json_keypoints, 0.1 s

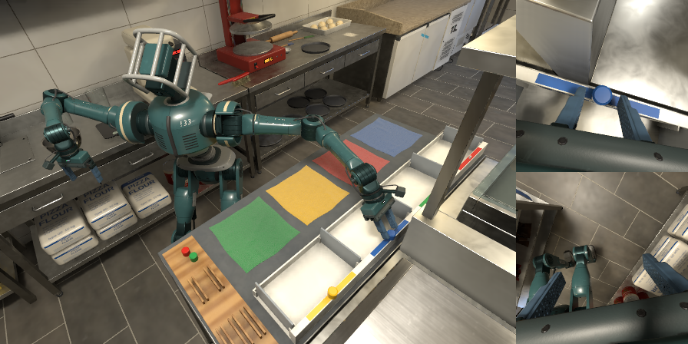R 312 -322 184, 0 0 -100, 0 -100 0, 110. L 371 802 90, 33 47 -82, 81 -58 0, 46. Base. Camera 1000 552 876, -73 -19 -65, -18 98 -9
{"right": {"points": [311.9, -322.4, 303.6, 312.0, -257.4, 183.6, 311.9, -387.4, 183.6]}, "left": {"points": [331.0, 745.6, 188.5, 397.7, 782.6, 90.2, 344.2, 820.8, 90.3]}, "base": [0.0, 0.0, 0.000]}

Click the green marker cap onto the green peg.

{"right": {"points": [311.8, -322.6, 303.5, 311.8, -257.6, 183.5, 311.7, -387.6, 183.5]}, "left": {"points": [323.6, 718.2, 215.8, 389.8, 755.1, 117.2, 336.3, 793.4, 117.4]}, "base": [-0.2, 0.0, 0.000]}
